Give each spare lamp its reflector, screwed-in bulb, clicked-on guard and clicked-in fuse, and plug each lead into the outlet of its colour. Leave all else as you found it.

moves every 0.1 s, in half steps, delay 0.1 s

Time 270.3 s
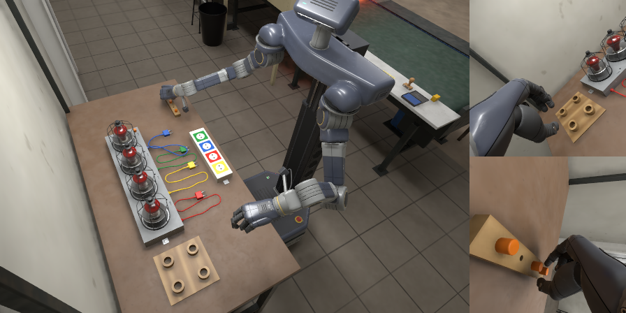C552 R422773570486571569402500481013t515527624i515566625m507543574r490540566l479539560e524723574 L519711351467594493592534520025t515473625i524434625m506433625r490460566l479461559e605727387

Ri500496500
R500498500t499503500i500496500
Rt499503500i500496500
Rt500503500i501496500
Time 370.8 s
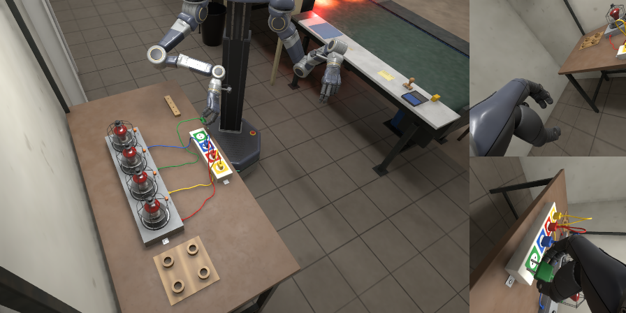C552 R478756510439573469545500411029t515524624i523568625m506568625r490542556l478542551e419706562 L613712509493594467521534592042t515482625i524425625m506425625r490460566l479461560e609730598

R514504492484498532500
R513504488484498532500
R512506486484498532500
R508508485484498532500
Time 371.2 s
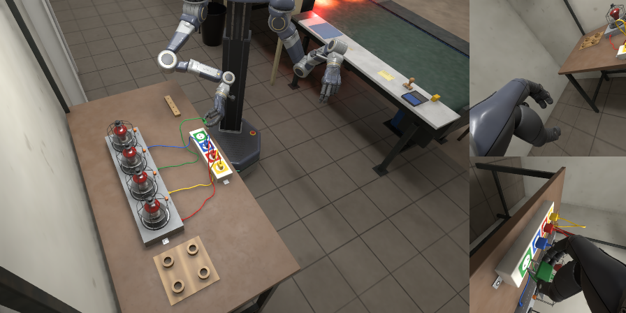C552 R480756507424551460547500412029t515524624i523568625m506568625r490542556l478542551e431706555 L613712509493594467521534592042t515482625i524425625m506425625r490460566l479461560e609730598

R498512480482498531500
R489514477482498531500
R478520474482496531500
R471522472485496528500
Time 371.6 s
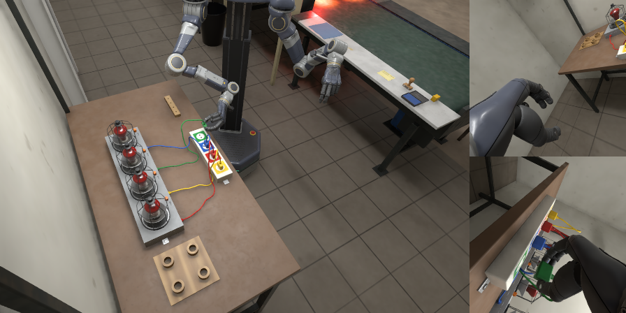C552 R479758501415525454548500412029t515524624i523568625m506568625r490542556l478542551e440708552 L613712509493594467521534592042t515482625i524425625m506425625r490460566l479461560e609730598

R475514479491498517500
R483506491e502496496
hold
R497498500
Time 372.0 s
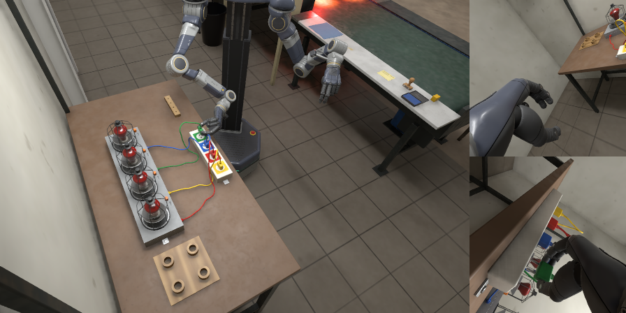C552 R475761497414514451549500413029t515524624i523568625m506568625r490542556l478542551e442708551 L613712509493594467521534592042t515482625i524425625m506425625r490460566l479461560e609730598

hold
hold
R497502500
R496504498503498500500
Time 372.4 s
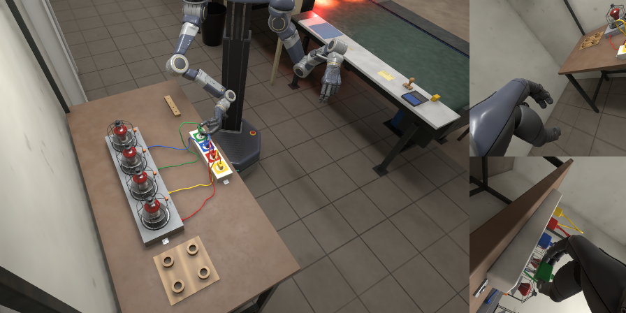C552 R475761497414514451549500413029t515524624i523568625m506568625r490542556l478542551e442708551 L613712509493594467521534592042t515482625i524425625m506425625r490460566l479461560e609730598

R497504500
R497504503500498500500
R497508503
R499512501
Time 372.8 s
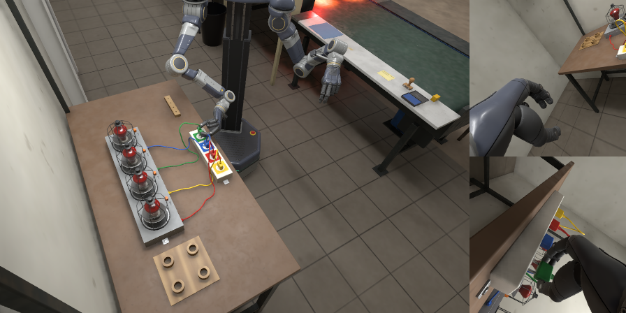C552 R474762497414514450550501414029t515524624i523568625m506568625r490542556l478542551e442708551 L613712509493594467521534592042t515482625i524425625m506425625r490460566l479461560e609730598

R499516501
R499518501
R500520503
R498522504
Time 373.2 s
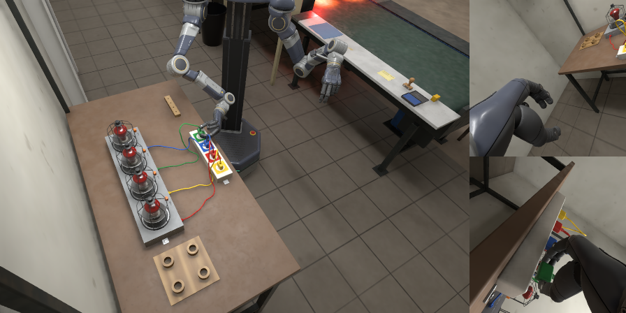C552 R474764496414514450550500414029t512524624i523568625m506569625r490542556l478542551e443709552 L613712510493594467521534592042t515482625i524425625m506425625r490460566l479461560e609730598

R497514503
hold
Rt507528491m500486495r500501500
hold
Rt506521494i499489497m500489496
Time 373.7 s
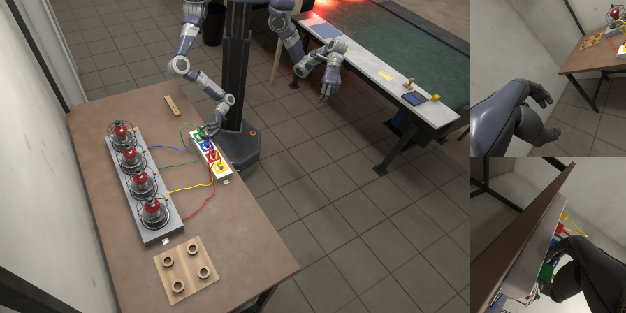C552 R475766496414513450550500414029t511524624i523568625m506569625r490543556l478542551e444711552 L613712510493594467521534592042t515482625i524425625m506425625r490460566l479461560e609730598

R497504503501500499500t502507499i500496499m500496499
R499500501500500500500t500499500i500501500m500501500r500499500
Rt500498500i500502500m500502500
R497498503t500498500i500503500m500503500
R497490503t500497500i500504500m500504500
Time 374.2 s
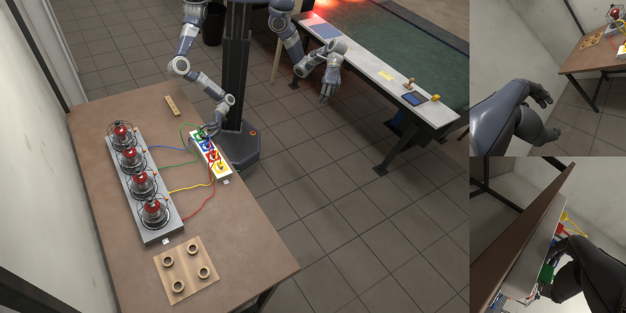C552 R475766496414513450550500414034t511521624i523570625m506571625r490542556l478542551e444711552 L613712509493594467521534592042t515482625i524425625m506425625r490460566l479461560e609730598

R499480501t502496500i500505500m500504500r500499504l500498504
R499472501t503497500i501503500l500499503
R497466503t503499500i501502500m501501500r500499507l501498506
R491468511m501501500e485480492
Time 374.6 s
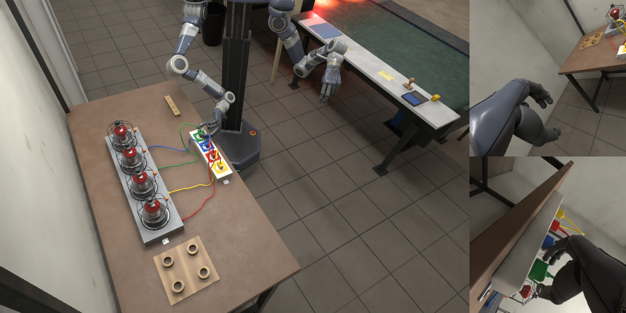C552 R475762496414513450550500414042t513518624i523575625m506575625r490541560l478540554e442709552 L613712509493594467521534592042t515482625i524425625m506425625r490460566l479461560e609730598

R487476518r500500504l500500503
R485492519l500500502
R487508518t501500500r500500502l500500502
R491518514
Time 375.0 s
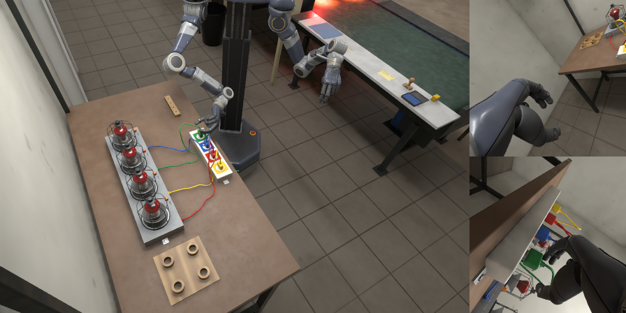C552 R472758499414513450550500414042t514518624i524575625m506576625r490541565l478539558e439706551 L613712509493594467521534592042t515482625i524425625m506425625r490460566l479461560e609730598

R494522508
R494530508
R494534511i502497500
R494538511i505496500m500499500
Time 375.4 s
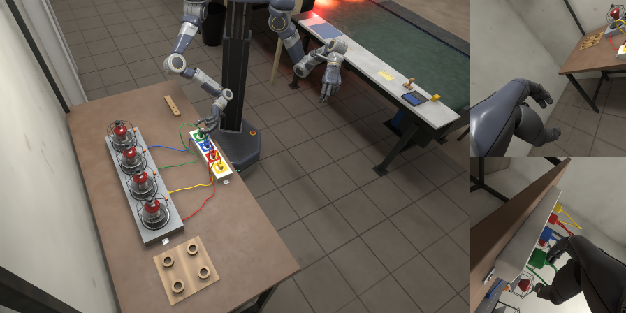C552 R472760500414512450550497414044t515518624i519579625m506576626r490541566l478539560e439708552 L613712510492594467521534592042t515482625i524425625m506425625r490460566l479461560e609730598

R493538510i506494500
R493542510i508493500
R491544511i508492500m501497499
R493538510i509491500m501496499
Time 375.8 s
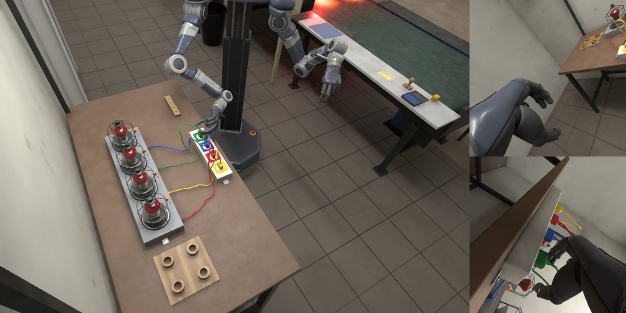C552 R471762501415511449550494414045t515518624i517580625m505577626r490541566l478539560e440710553 L613712510492594467521534592042t515482625i524425625m506425625r490460566l479461560e609730598

Ri510490500
Ri510488499
Ri511487499m502495499
Ri511486499m502494499
Ri512486499
R493534507i512485499
R493528507i512484499m502494499
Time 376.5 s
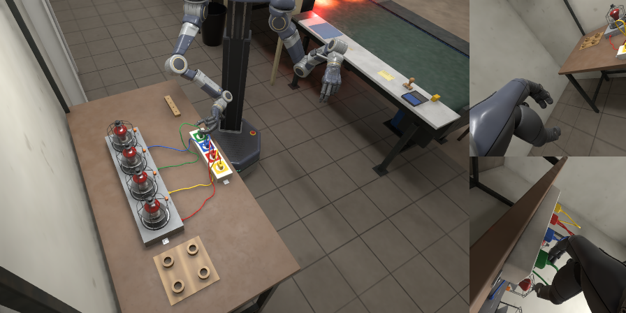C552 R471762501415510449551493414045t515518624i517580625m506577626r490541566l478539560e440711554 L613712510492594467521534592042t515482625i524425625m506425625r490460566l479461560e609730598

R494520505i512483498
R494510505i512483498
R501504510
R525500523i507484497e521498494
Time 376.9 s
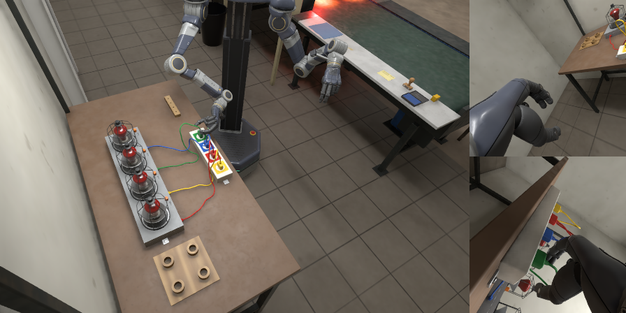C552 R472761501415511449551495414043t515518624i522577626m508574625r490541566l478539560e439709553 L613712510492594467521534592042t515482625i524425625m506425625r490460566l479461560e609730598

R550494538i504485497m499497499e538502491
R562476546m499499499
R551446534i500505501m499503500
R528426518i497512502m499504501
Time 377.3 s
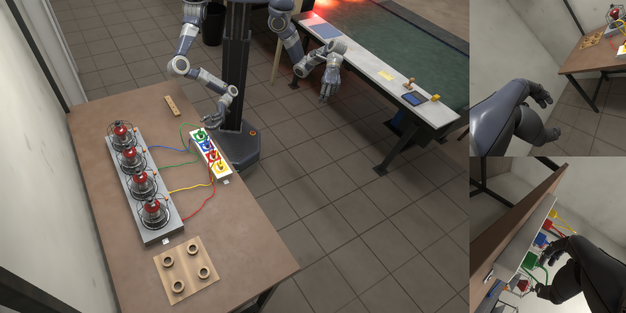C552 R480758506414513450550499414033t515518624i529562623m507571624r490541566l478539560e445709551 L612712509493594467521534592042t515482625i524425625m506425625r490460566l479461560e609730598

R505422506i497512502
R497440500i497507501
R497464500i497503500e496478490
R499484501i498501500e502488493
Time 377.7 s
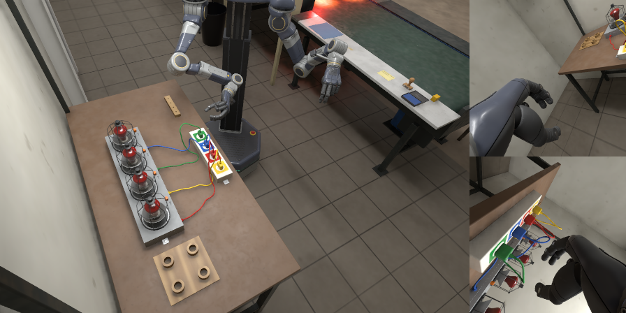C552 R484743508414514450550500414041t515518624i526574625m506575625r490541566l478539560e444704548 L613712509493594467521534592042t515482625i524425625m506425625r490460566l479461560e609730598

hold
hold
hold
hold
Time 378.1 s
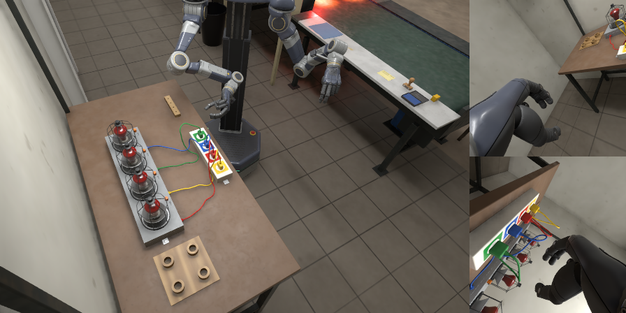C552 R484740508414513450550500414042t515518624i524575625m506575625r490541566l478539560e444702547 L613712509493594467521534592042t515482625i524425625m506425625r490460566l479461560e609730598

hold
R497502503
hold
hold
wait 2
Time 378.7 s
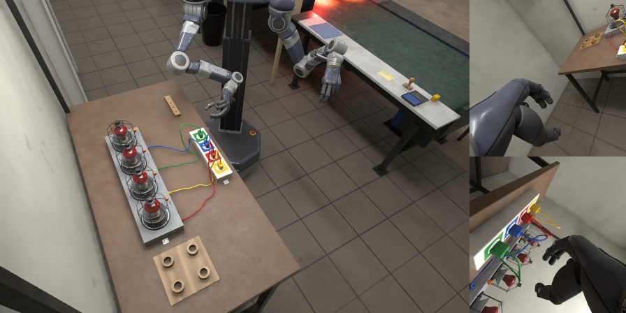C552 R484741508414513450550500414042t515518624i524575625m506575625r490541566l478539560e444702548 L613712509493594467521534592042t515482625i524425625m506425625r490460566l479461560e609730598

hold
hold
hold
hold
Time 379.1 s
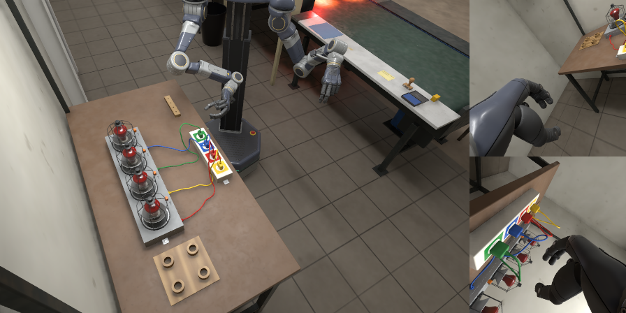C552 R484741508414513450550500414042t515518624i524575625m506575625r490541566l478539560e444702548 L613712509493594467521534592042t515482625i524425625m506425625r490460566l479461560e609730598

hold
hold
hold
hold
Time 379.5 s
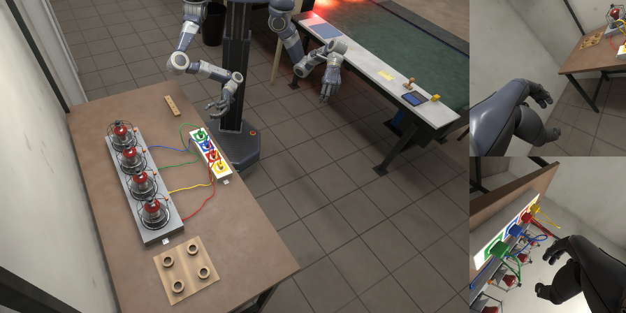C552 R484741508414513450550500414042t515518624i524575625m506575625r490541566l478539560e444702548 L613712509493594467521534592042t515482625i524425625m506425625r490460566l479461560e609730598

done
